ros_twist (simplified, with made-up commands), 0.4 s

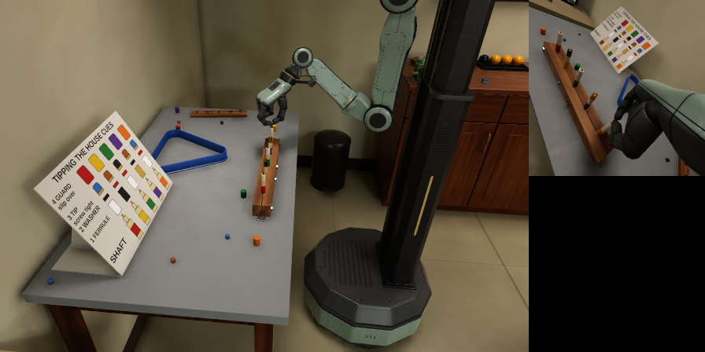R 462 26 130, 3 2 -100, 84 54 3, 0, tips 22 42 129, 25 66 132, 8 54 78, -13 50 70. Base. Camera 346 1323 767, 9 -83 -55, -99 -11 1

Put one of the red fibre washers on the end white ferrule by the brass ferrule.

twist: {linear: {x: 0.001, y: -0.001, z: -0.011}, angular: {x: 0.00, y: 0.00, z: 0.00}}
gripper: {position: 0.000}
thumb: {thumb_x: 0.000, thumb_y: 0.000, thumb_z: 0.000}
index: {index_x: 0.001, index_y: -0.002, index_z: -0.002}
middle: {middle_x: 0.000, middle_y: 0.000, middle_z: 0.000}
ring: {ring_x: 0.000, ring_y: 0.000, ring_z: 0.000}
cmd_vel: {linear: {x: 0.000, y: 0.000}, angular: {z: 0.000}}
